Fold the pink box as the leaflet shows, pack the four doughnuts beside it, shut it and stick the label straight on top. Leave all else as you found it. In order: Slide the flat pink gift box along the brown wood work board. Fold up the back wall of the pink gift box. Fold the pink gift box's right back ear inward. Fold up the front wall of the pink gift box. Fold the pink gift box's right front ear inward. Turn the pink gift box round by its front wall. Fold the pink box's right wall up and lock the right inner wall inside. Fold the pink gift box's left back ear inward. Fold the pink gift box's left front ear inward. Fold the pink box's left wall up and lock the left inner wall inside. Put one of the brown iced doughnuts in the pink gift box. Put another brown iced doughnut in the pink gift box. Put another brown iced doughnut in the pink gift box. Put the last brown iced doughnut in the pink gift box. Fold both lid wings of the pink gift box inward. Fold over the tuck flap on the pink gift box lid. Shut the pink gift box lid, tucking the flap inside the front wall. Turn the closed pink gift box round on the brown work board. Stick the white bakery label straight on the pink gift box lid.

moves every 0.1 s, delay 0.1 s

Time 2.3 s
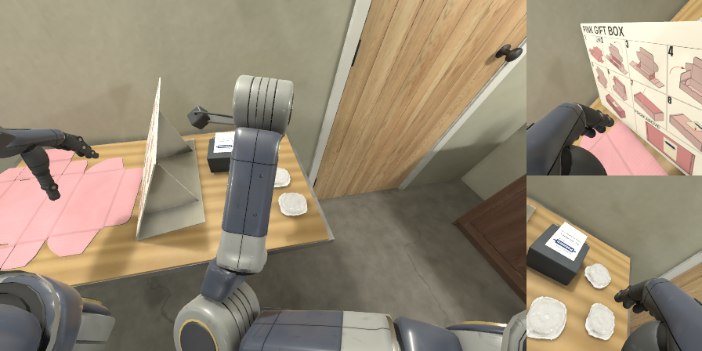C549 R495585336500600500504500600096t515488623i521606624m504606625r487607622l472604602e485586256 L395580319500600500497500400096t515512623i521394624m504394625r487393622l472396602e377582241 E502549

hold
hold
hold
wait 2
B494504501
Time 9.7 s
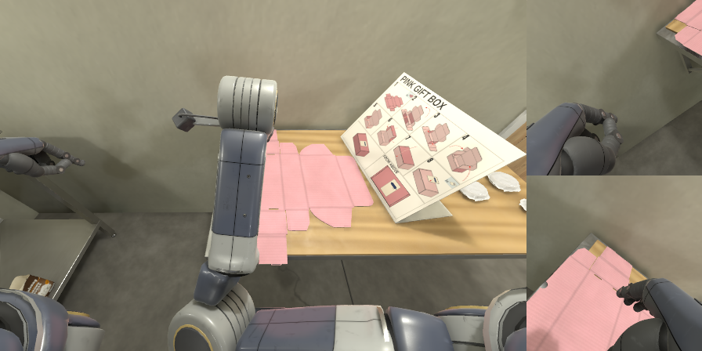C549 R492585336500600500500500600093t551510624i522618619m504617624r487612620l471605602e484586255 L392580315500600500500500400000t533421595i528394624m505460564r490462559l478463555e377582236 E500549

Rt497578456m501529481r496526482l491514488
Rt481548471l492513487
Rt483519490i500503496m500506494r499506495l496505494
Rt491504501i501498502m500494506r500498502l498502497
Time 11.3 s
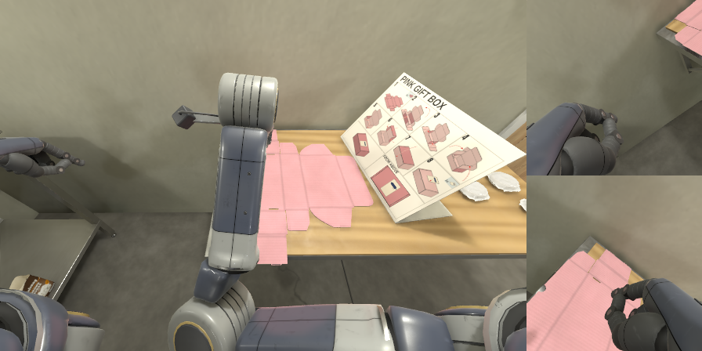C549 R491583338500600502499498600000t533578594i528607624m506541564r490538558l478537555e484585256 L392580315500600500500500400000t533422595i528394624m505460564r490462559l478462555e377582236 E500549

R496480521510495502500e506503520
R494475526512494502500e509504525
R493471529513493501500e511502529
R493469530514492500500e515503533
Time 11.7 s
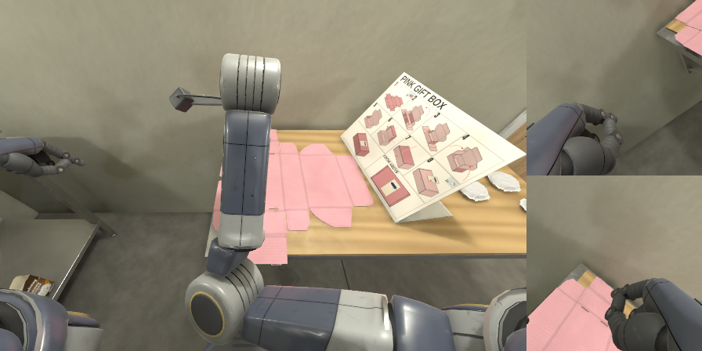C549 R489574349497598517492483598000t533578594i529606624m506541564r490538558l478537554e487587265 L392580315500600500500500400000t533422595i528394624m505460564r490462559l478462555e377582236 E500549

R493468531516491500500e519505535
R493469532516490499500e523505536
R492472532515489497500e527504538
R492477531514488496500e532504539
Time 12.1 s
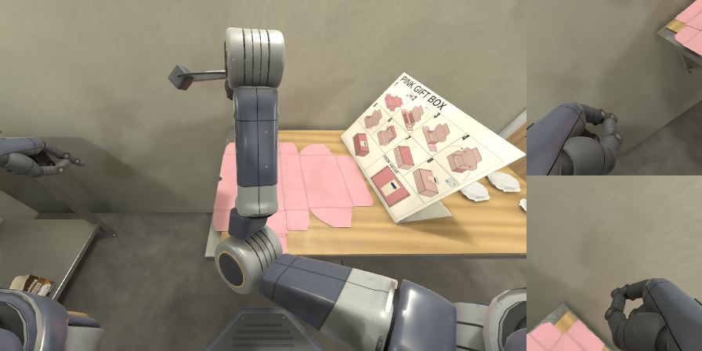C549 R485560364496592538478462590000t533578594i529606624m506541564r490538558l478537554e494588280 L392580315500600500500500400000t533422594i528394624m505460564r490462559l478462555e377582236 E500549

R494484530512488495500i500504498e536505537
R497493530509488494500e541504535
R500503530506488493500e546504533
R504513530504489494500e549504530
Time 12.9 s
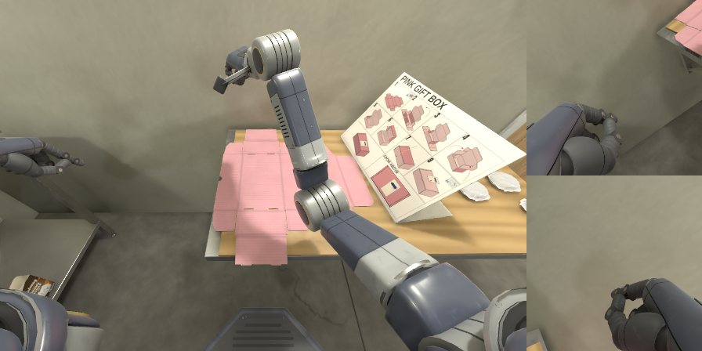C549 R487566391497587550445457572000t533578594i528606624m506541564r490538558l478537554e531591307 L392580315500600500500500400000t533422595i528394624m505460564r490462559l478462555e376582236 E500549

R536547525491498500500e551501506
R542547521491500502500e549502502
R546547517490502503500e546501499
R547545514490504503500e542499497
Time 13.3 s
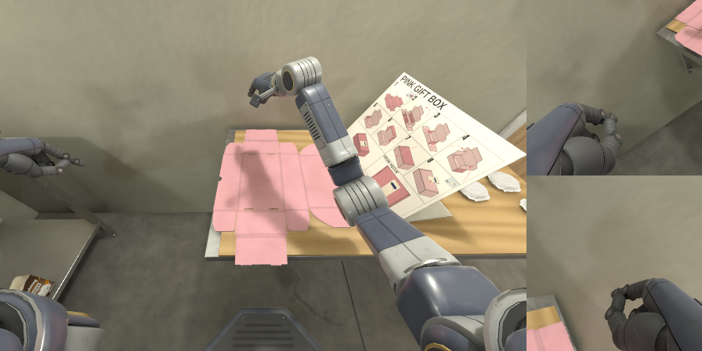C549 R503587401497592538444467576000t533578594i528606624m506541564r490538558l478537554e553592310 L392580315500600500500500400000t533422595i528394624m505460564r490462559l478462555e376582236 E500549

R546541510491505504500e537500495
R544537506492505504500e532501493
R541532504492505504500e526500493
R536526502494505504500e522499494
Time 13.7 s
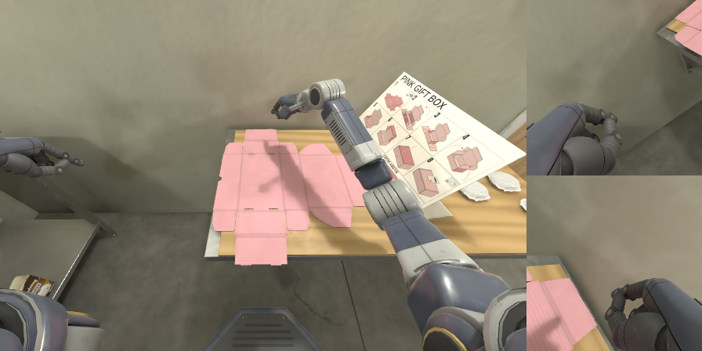C549 R522605405494597525452475584000t533578594i528606624m506541564r490538558l478537554e570592308 L392579315500600500500500400000t533422595i528394624m505460564r490462559l478462555e376582236 E500549

R529520501495504503500e517498495
R521514500497503502500e511499496
R513507499498502501500e506500497
Re502499500 L501499499
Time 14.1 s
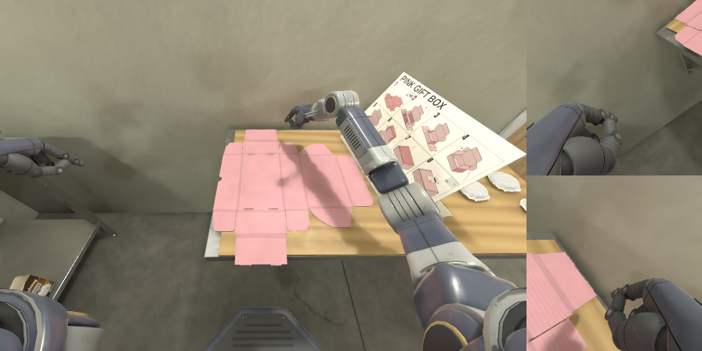C549 R533613406491598519457479588000t533578594i528606624m506541564r490538558l478537554e578592305 L392580315500600500500500400000t533422595i528394624m505460564r490462559l478462555e376582236 E500549

hold
R500499499
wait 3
R501499499
R502499498
hold
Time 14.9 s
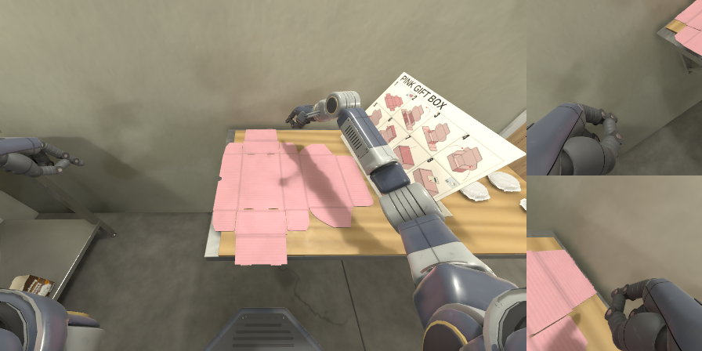C549 R533613406491598518458480588000t533578594i528606624m506541564r490538558l478537554e579592305 L392579315500600500500500400000t533422595i528394624m505460564r490462559l478462555e376582236 E500549

hold
R500499499
hold
L504501503500501500500
L511503512501503500500
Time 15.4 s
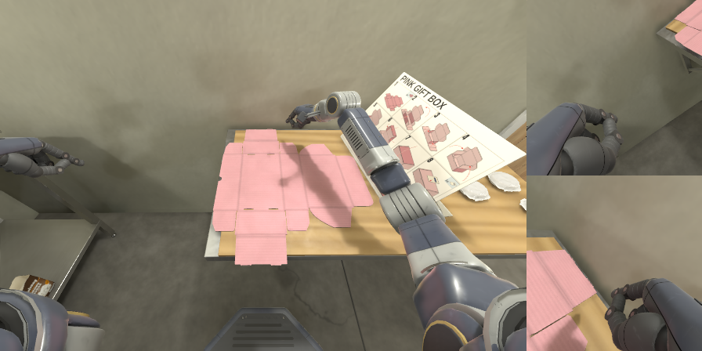C549 R533613405491598518458480588000t533578594i528606624m506541564r490538558l478537554e579592305 L392579315500600500500500400000t533422595i528394624m505460564r490462559l478462555e376582236 E500549

L519506522502504500500
L526509531503504500500
L531511536503505499500
L533511538503505499500e503500533
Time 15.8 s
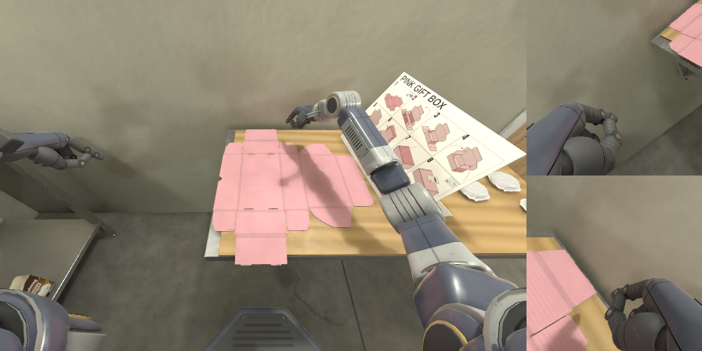C549 R533613405491598518458480588000t533578594i528606624m506541564r490538558l478537554e579592305 L399582324501600502495502400000t533422595i528394624m505460564r490462559l478462555e376583243 E500549

L533510538503504500500e504498533
L532510538503504500500e506499534
L532511538503505499500e509502535
L532511539503505499500e510501534
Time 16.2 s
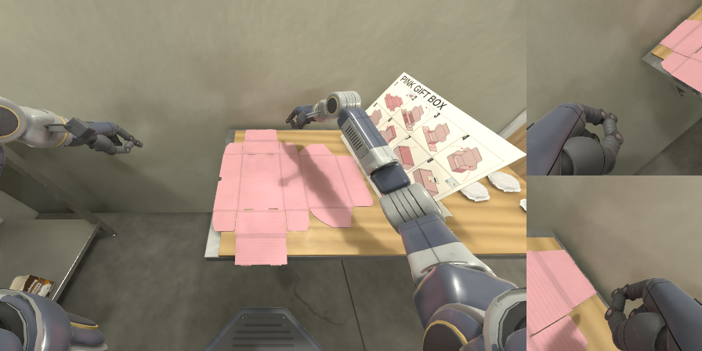C549 R533613405491598518458480588000t533578594i528606624m506541564r490538558l478537554e579592305 L413587341502600505488506401000t533422595i528394624m505460564r490462559l478462555e378584258 E500549

R501499499 L533511539503505500500
L533510538503505500500
L532510538503504499500
L532510538503504499500
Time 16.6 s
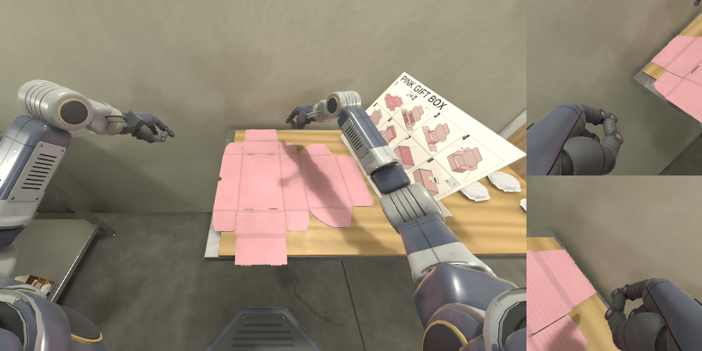C549 R533613405491598518458480588000t533578594i528606624m506541564r490538558l478537554e579592305 L427593359503600508480509402000t533422595i528394624m505460564r490462559l478462555e383584273 E500549

L532511539503505500500e519499531
L532511539503505500500e521497531
L532510539503504499500e523497530
L532510539504504499500e526498529
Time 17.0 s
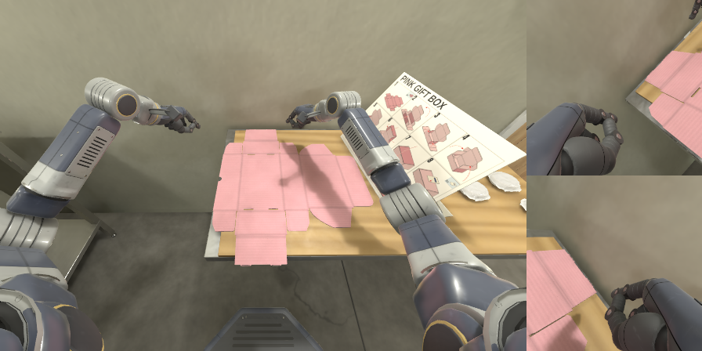C549 R533613405491598518458480588000t533578594i528606624m506541564r490538558l478537554e579592305 L441598376504599511473512404000t533422595i528394624m505460564r490462559l478462555e392583287 E500549

L531510539504505500500e528498528
L531512539503505500500e531497528
L529516537503504499500e531499524
L525524532503504499500e529504518
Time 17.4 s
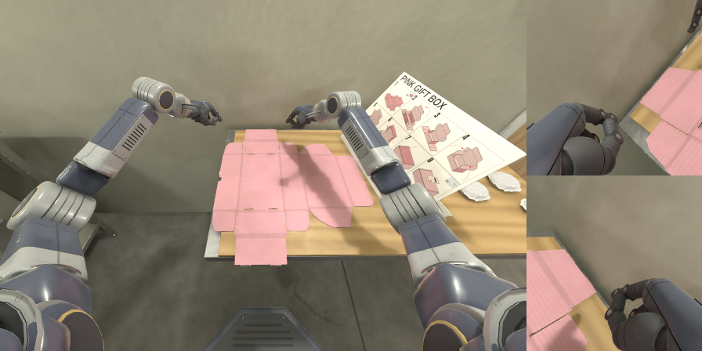C549 R533613405491598518458480588000t533578594i528606624m506541564r490538558l478537554e579592305 L455603394506599514467516407000t533422595i528394624m505460564r490462559l478462555e404581299 E500549

L517531523503505499500e523509511
L507531512504505499500
L499524503503503500500
L498511499502501500500
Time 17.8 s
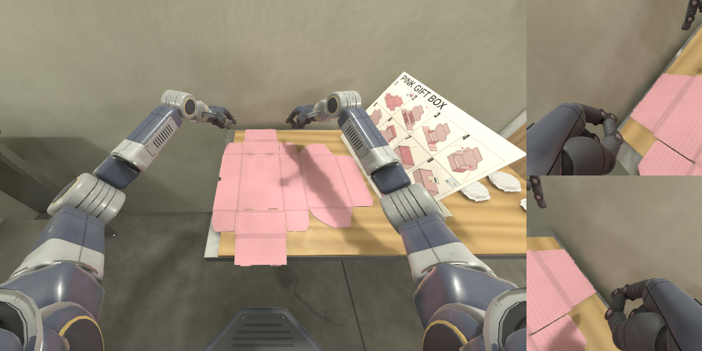C549 R533613405491598518458480588000t533578594i528606624m506541564r490538558l478537554e579592304 L463615404508598518460519410000t533422595i528394624m505460564r490462559l478462555e413585304 E500549

L499502499
hold
hold
hold
hold
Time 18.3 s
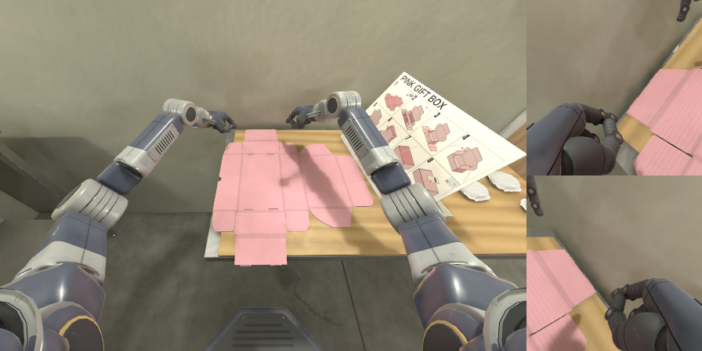C549 R533613405491598518458480588000t533578594i528606624m506541564r490538558l478537554e579592305 L463618405508598519459521411000t533422595i528394624m505460564r490462559l478462555e413587303 E500549

L500498498
hold
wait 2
R500519500 L500514499
R500539501501501500500 L501530500
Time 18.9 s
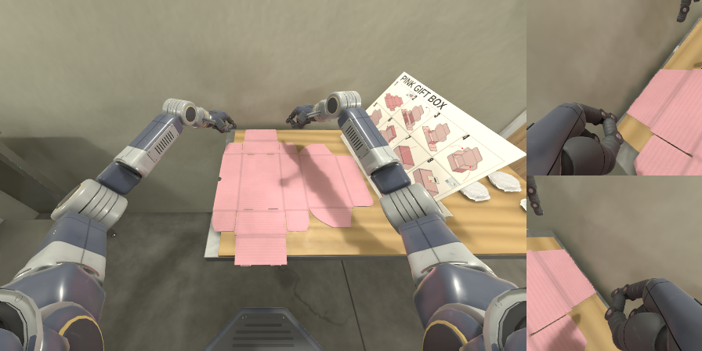C549 R533613405491598518458480588000t533578594i528606624m506541564r490538558l478537554e579592305 L463618404508598519459521411000t533422595i528394624m505460564r490462559l478462555e413587303 E500549

R500549501 L501537501
R501545501 L501534502
R501534500 L500527500
R500521498 L500518498
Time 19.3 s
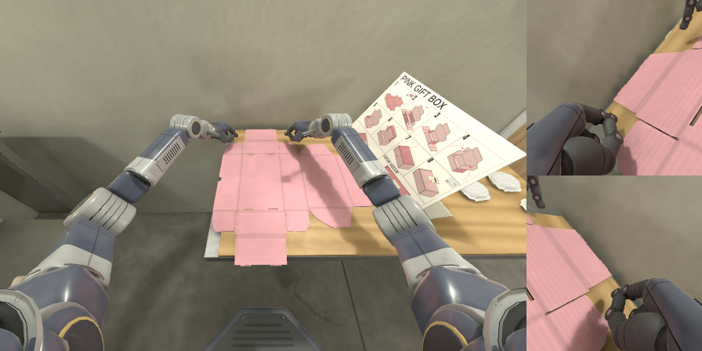C549 R534632406491598519458479589000t533578594i528606624m506541564r490538558l478537554e576599301 L463632405508598519459521411000t533422594i528394624m505460564r490462559l478462555e416593301 E500549

R499509490 L500509490e496505495
R500503482i501503498 L500504483i501497498
R499502479i501502498e510510488 L499503479i501498498
R499502478i501501498 L498502478i501498498
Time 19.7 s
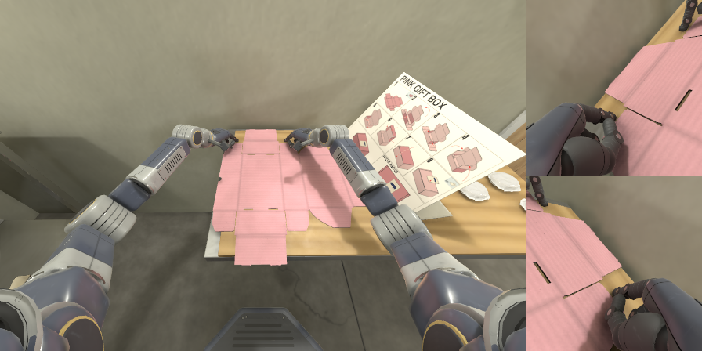C549 R533637403491598520459478588000t533578594i528609623m506541564r490538558l478537554e577604298 L463637402509598520460522411000t533422594i528391623m505460564r490462559l478462555e414596299 E500549

R498502473i502501498 L497501473i501499498
R497501468i502501497 L497501468i502499497
R496501465 L496501466499501500500
R496501466i502501497 L496501466e487511478
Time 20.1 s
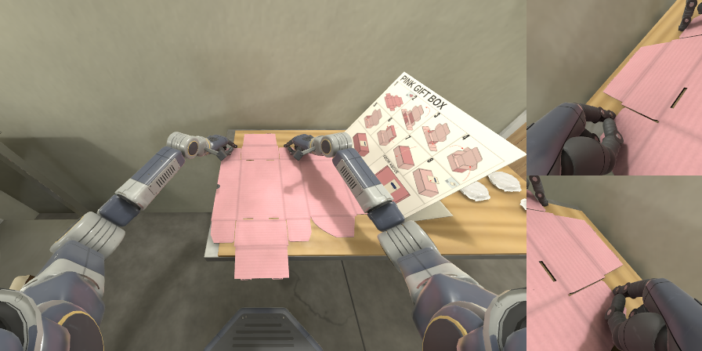C549 R533637392491597520459478588000t533578594i529612622m506541564r490538558l478537554e581610290 L462637392509598520460522411000t533422594i529388622m505460564r490462559l478462555e408602291 E500549

R497500467499500500500i501500497 L496500466i500500497
R497499467i501500498 L497499467i500500499
R497499467i500499499 L497499467i500498499
R496500467i500498501e501513478 L497500467i500499502
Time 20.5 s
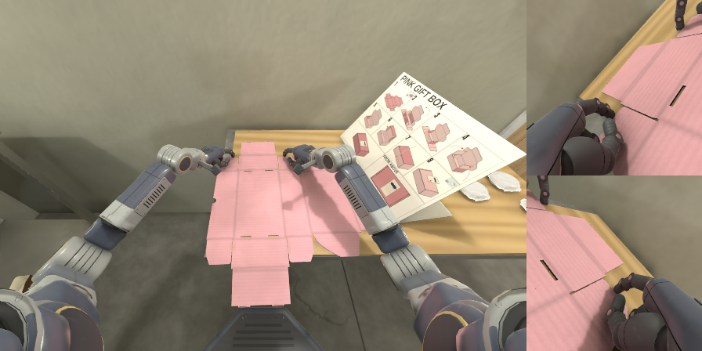C549 R531638378491598520459478589000t533578594i530613617m506541564r490538558l478537554e582618280 L460637377509598520459522411000t533422594i530388618m505460564r490462559l478462555e403608279 E500549

R496500467i499498502 L497500468i499502502
R497500467 L497500468e494508476
R497500468i499497502 L496500467i499503502
R497500469 L496501468i500502502
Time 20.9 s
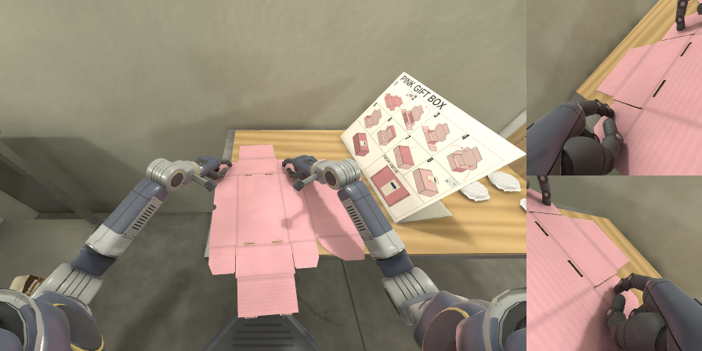C549 R529637364491598520459478589000t533578594i529613618m506541564r490538558l478537554e581624269 L459637364509598520459522411000t533422594i529386619m505460564r490462559l478462555e401613268 E500549

R497500474i500496502 L497501474i500504502
R498501481i500496503 L498500482i500507503
R500501490i500496503 L500500490i500508504
R500500497 L500500497i500508504
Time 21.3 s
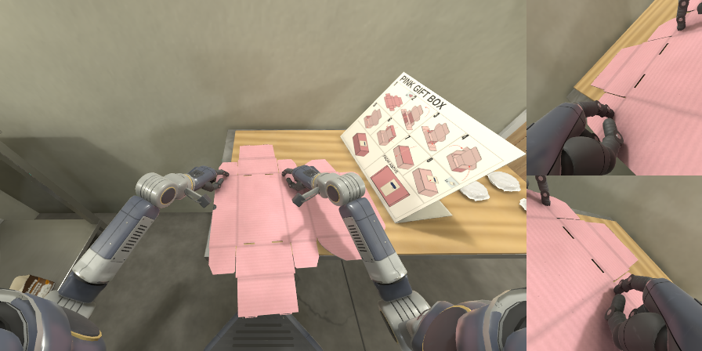C549 R528637354491598520459478589000t533578594i529613619m506541564r490538558l478537554e577629260 L457637353509597520459522411000t533422594i529386619m505460564r490462559l478462555e401617258 E500549

R500494503 L500494503i500509504
R500485505i500494503 L500485505i500507503
R500469502i500496502 L500470502i500505502
R500456496i500501500e516483529 L501456497i500499499e486479521
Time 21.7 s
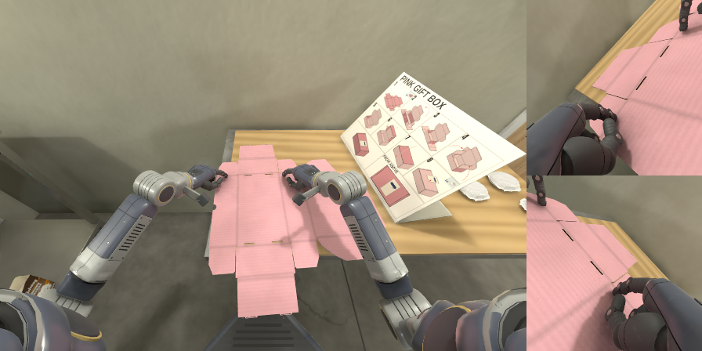C549 R528635354491598519459479589000t533578594i529609622m506541564r490538558l478537554e578628262 L457634353509598519459521411000t533422594i529393623m505460564r490462559l478462555e400616260 E500549

R500451493e517479531 L501450493i500497498
R500454494i500502499 L500453493i500496498
R500471496 L500472496
R500490498 L501491499
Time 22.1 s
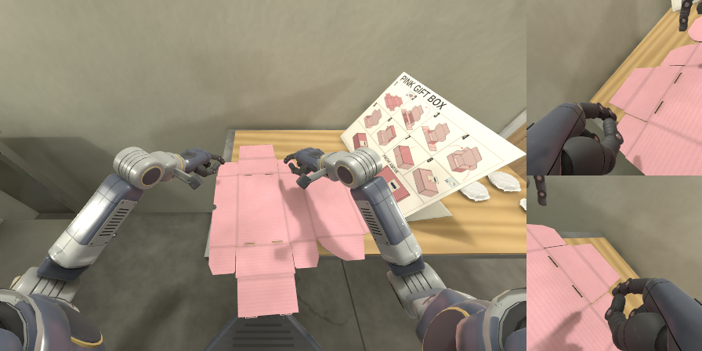C549 R528615352491598519459479589000t533578594i529610622m506541564r490538558l478537554e584620275 L457615351509598520459521411000t533422594i529391622m505460564r490462559l478462555e394607268 E500549

hold
L500499499
hold
hold
B498500500
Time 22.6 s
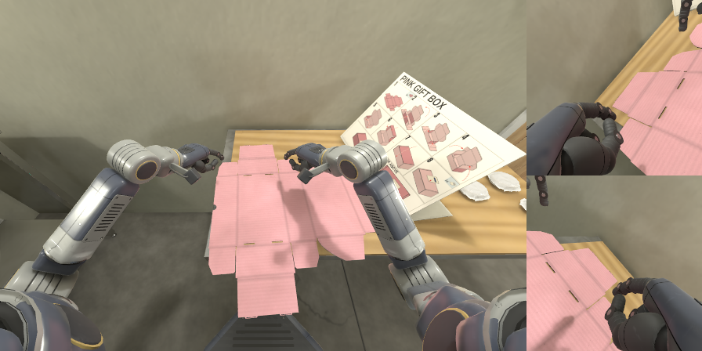C549 R528613352491598519459479589000t533578594i529610621m506541564r490538558l478537554e585619276 L457612351509598519459521411000t533422594i529390622m505460564r490462559l478462555e394605269 E500549

B491500500
B481500500
B470500500
B461499500
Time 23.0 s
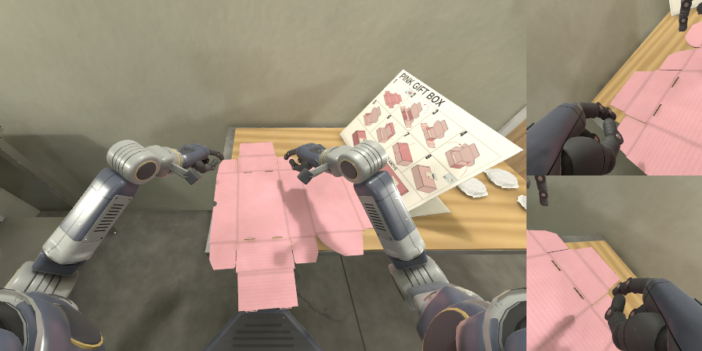C549 R528613351491598519459479589000t533578594i529610621m506541564r490538558l478537554e585619276 L457613350509598519459521411000t533422594i529390622m505460564r490462559l478462555e394605269 E500549

B452499500
B446500499
B441500499
B437500500
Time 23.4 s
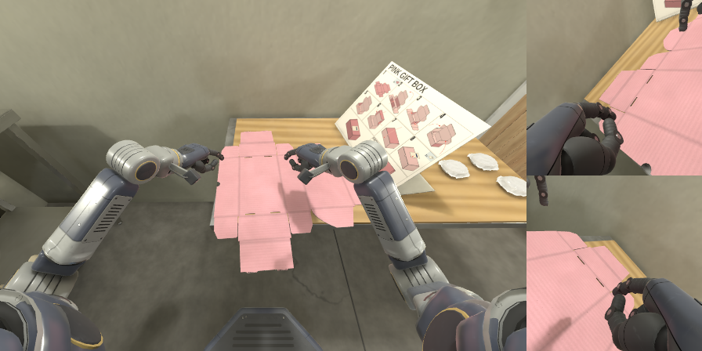C549 R528613351491598519459479589000t533578594i529610621m506541564r490538558l478537554e585619279 L457612351509598519459521411000t533422594i529390622m505460564r490462559l478462555e394605272 E500549

B433499500
B432499500
B433500499
B435500499
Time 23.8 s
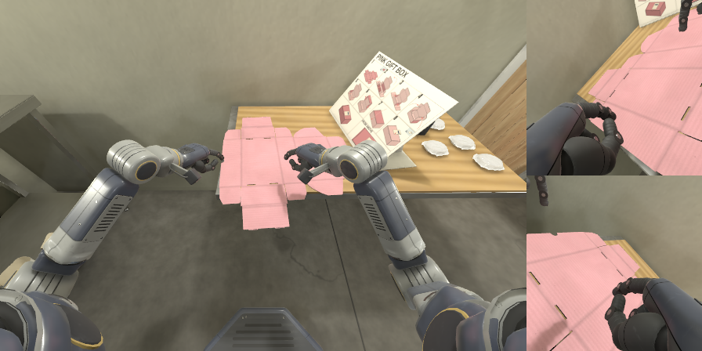C549 R528613352491598519459479589000t533578594i529610621m506541564r490538558l478537554e585619280 L457612351509598519459521411000t533422594i529390622m505460564r490462559l478462555e394605273 E500549

B438500500
B443499500
B449500500
B457500500
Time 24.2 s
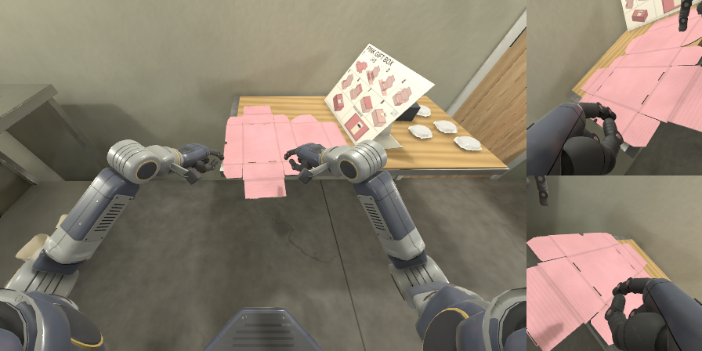C549 R528613352491598519459479589000t533578594i529610621m506541564r490538558l478537554e585619280 L457612352509598519459521411000t533422594i529390622m505460564r490462559l478462555e394605273 E500549

B465500500
B475499499
B485500500
hold
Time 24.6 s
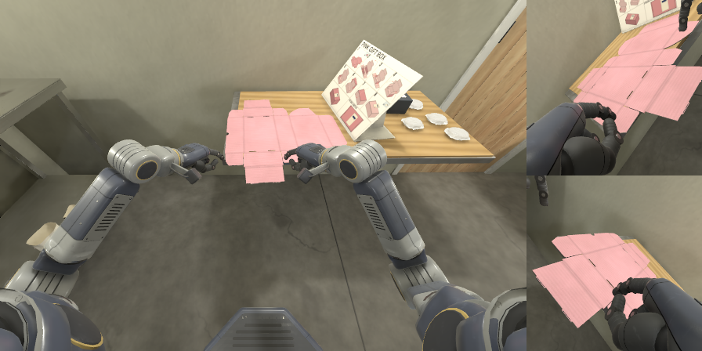C548 R528613353491598519459479589000t533578594i529610621m506541564r490538558l478537554e585619278 L457612352509598520459522411000t533422594i529390622m505460564r490462559l478462555e394605271 E500549

L500501501
hold
hold
hold
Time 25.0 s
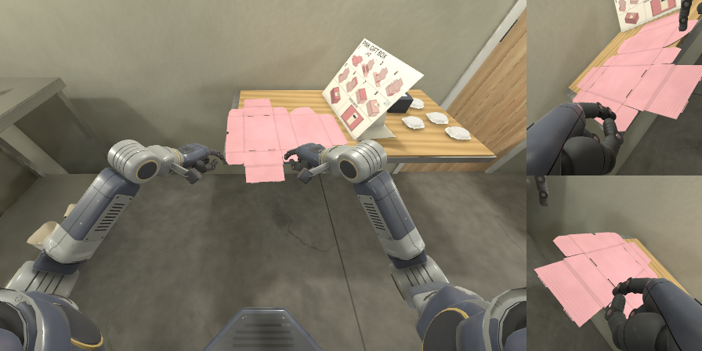C549 R528613352491598519459479589000t533578594i529610621m506541564r490538558l478537554e585619276 L457613351509598519459521411000t533422594i529390622m505460564r490462559l478462555e394605269 E500549

hold
hold
hold
B501500500
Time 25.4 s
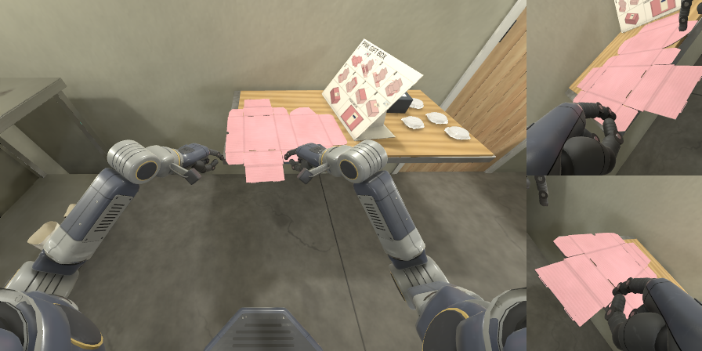C549 R528613352491598519459479589000t533578594i529610621m506541564r490538558l478537554e585619276 L457612351509598519459521411000t533422594i529390622m505460564r490462559l478462555e394605269 E500549

B506500500
B515501501
B526501501
B536502501
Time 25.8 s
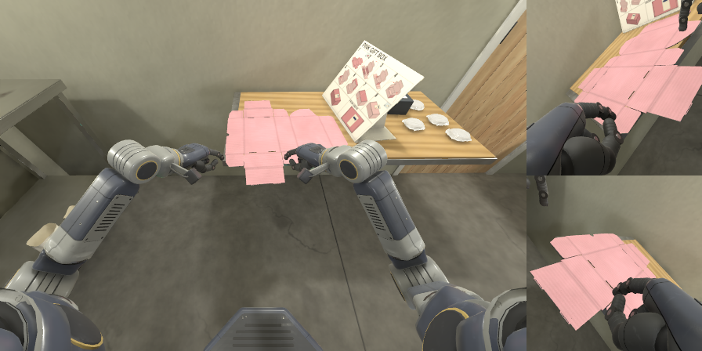C548 R528612353491598520459478589000t533578594i529610621m506541564r490538558l478537554e585619276 L457612352509598520459522411000t533422594i529390622m505460564r490462559l478462555e394606269 E500549

B544502501
B550502502
B554502502
B556503502
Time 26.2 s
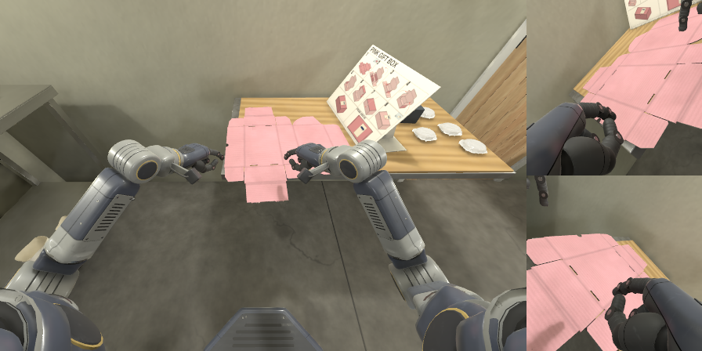C549 R528613352491598519459479589000t533578594i529610621m506541564r490538558l478537554e585619274 L457613352509598519459521411000t533422594i529390622m505460564r490462559l478462555e394605267 E500549

B556503502
B555502502
B552502502
B546502502
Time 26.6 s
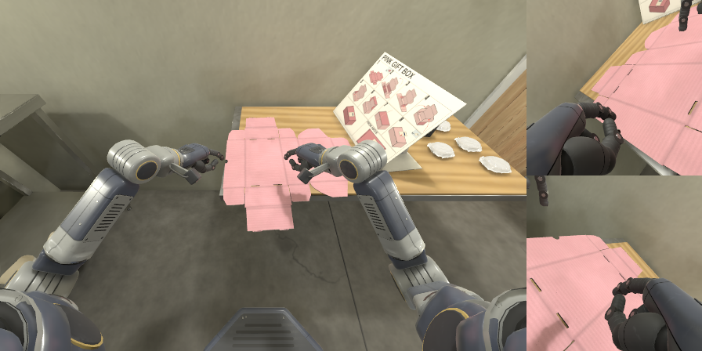C549 R528613352491598519459479589000t533578594i529610621m506541564r490538558l478537554e585619273 L457613351509598519459521411000t533422594i529390622m505460564r490462559l478462555e394605266 E500549

B539502501
B530501501
B521501501
B510501501
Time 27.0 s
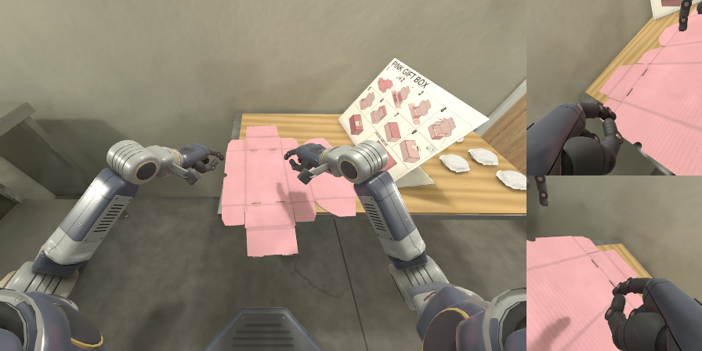C549 R528613351491598519459479589000t533578594i529610621m506541564r490538558l478537554e585619274 L457613351509598519459521411000t533422594i529390622m505460564r490462559l478462555e394605267 E500549

hold
hold
hold
hold
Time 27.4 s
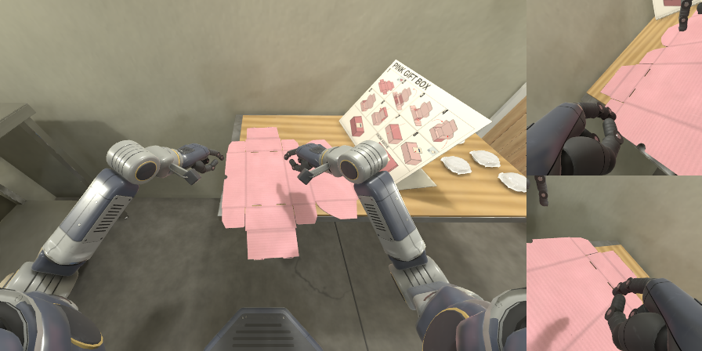C549 R528612352491598519459479589000t533578594i529610621m506541564r490538558l478537554e585619277 L457612351509598520459521411000t533422594i529390622m505460564r490462559l478462555e394606269 E500549

hold
hold
hold
R501499501 L501499501
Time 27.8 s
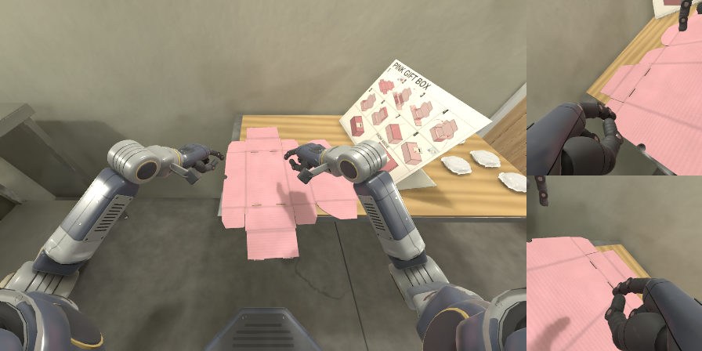C549 R528613352491598519459479589000t533578594i529610621m506541564r490538558l478537554e585619276 L457613351509598519459521411000t533422594i529390622m505460564r490462559l478462555e394605269 E500549

R502502512 L502502511
R504504526500499500500 L504505524500499500500
R505507538 L505507537
R507508546500499500500 L506507545500499500500
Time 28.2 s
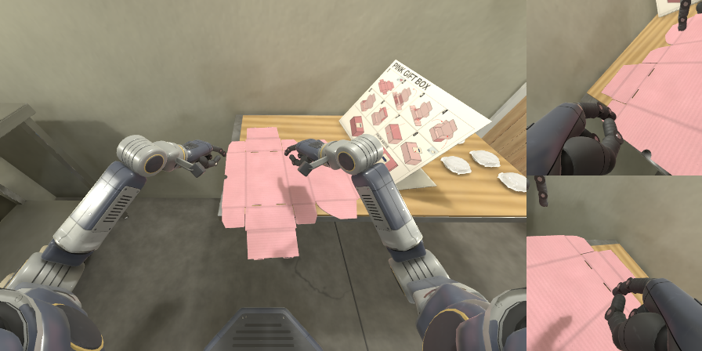C549 R529614360491598519458479588000t533578594i529610621m506541564r490538558l478537554e585617279 L459614359509598519460521411000t533422594i529390622m505460564r490462559l478462555e395605273 E500549

R507508550 L507508547e512487531
R507508550501499500500 L507508547501499500500e514486531
R507507550501499500500 L507508547501498500500e517486530
R507507550501499500500 L507508547
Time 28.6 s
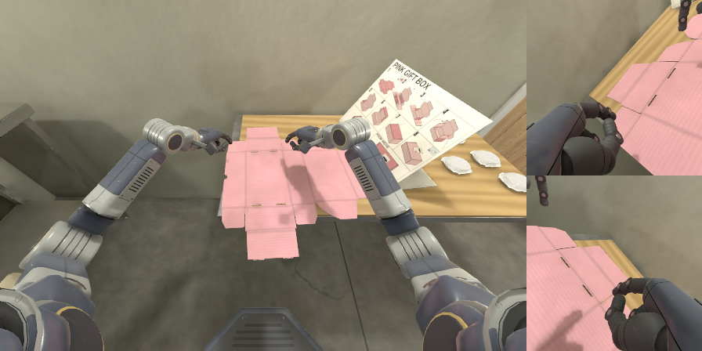C549 R532618381491598518457480588000t533578594i529610621m506541564r490538558l478537554e584610289 L461618379509598518461520410000t533422594i529390622m505460564r490462559l478462555e401599286 E500549

R507508550501499500500 L507508548501499500500
R507511549501499500500 L507511546501499500500
R506518544501499500500 L506518541
R505525536501499500500 L505526534501499500500
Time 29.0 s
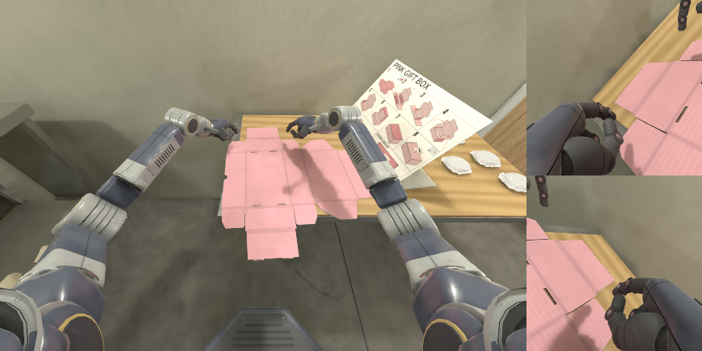C549 R535623403491598518455480587000t533578594i529610621m506541564r490538558l478537554e579600300 L464623400508598518462520410000t533422594i529390622m505460564r490462559l478462555e411593298 E500549

R503528521501499500500 L503527519501498500500
R502526507 L501525505e509505501
R501522499 L499521499
R500517498 L499516498
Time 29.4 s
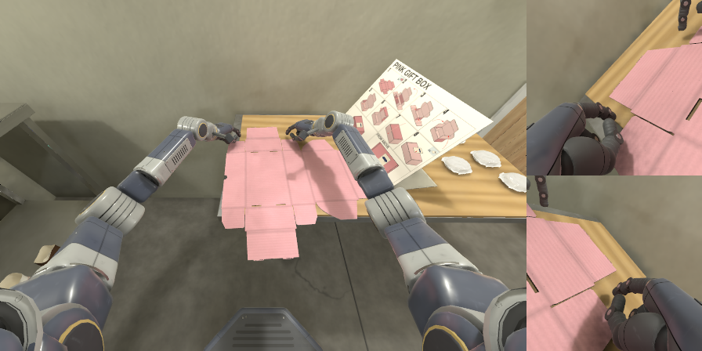C549 R536635411490598518454480586000t533578594i529610621m506541564r490538558l478537554e572596305 L465635407508598519463520409000t533422594i529390622m505460564r490462559l478462555e419593303 E500549

R499509498 L500510498
R500503498
hold
hold
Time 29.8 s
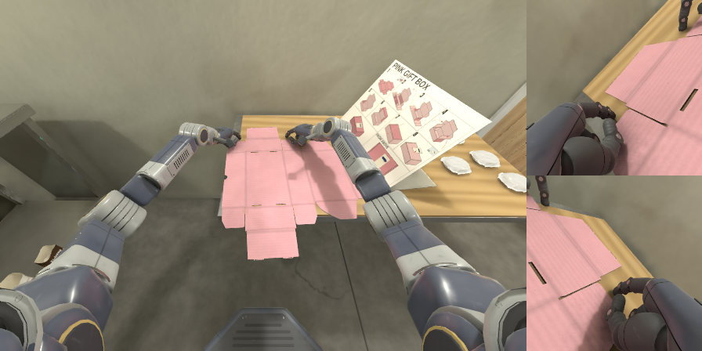C549 R536638411490598519454479586000t533578594i528611621m506541564r490538558l478537554e571598305 L465637407508598520464522409000t533422594i529389621m505460564r490462559l478462555e420595302 E500549

R500501491e507504496 L505501491
R501501483i500498501 L509500484499500501500i500502500
R501500480 L507500481
R501500479i500495502 L503500482499501501500i501504501
